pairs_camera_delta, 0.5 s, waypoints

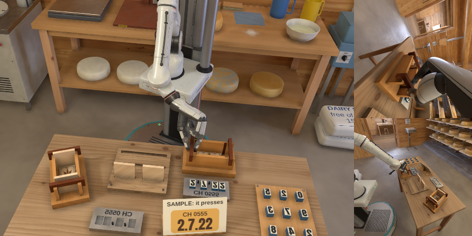R 59 110 1346, -3 100 9, 100 4 -7, 0, tips 21 53 176, 23 81 178, 10 65 89, -14 62 80, -31 60 72. Base. Camera 1074, 6 -75 -66

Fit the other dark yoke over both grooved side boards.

position x=+1 y=+1 z=+1 rotation rx=+0.1 ry=+0.0 rz=+0.0 thumb thumb_x=+0 thumb_y=-2 thumb_z=+0 index index_x=+0 index_y=+1 index_z=+0 middle middle_x=+0 middle_y=+0 middle_z=+0 ring ring_x=+0 ring_y=+0 ring_z=+0 little little_x=+1 little_y=+0 little_z=+0 | base forward=+0 left=+0 turn_left=+0.0
